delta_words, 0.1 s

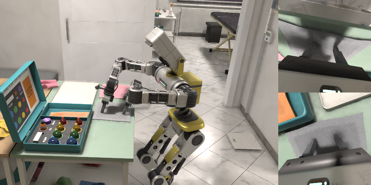R -201 938 1669, -28 96 2, 7 0 100, 59. L -55 938 1660, -34 94 2, -7 0 -100, 60. Base. Camera 955, 2 43 90, 100 -5 0

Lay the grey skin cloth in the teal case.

R down 2 tipaway 0 L down 3 tipaway 0 B500500500
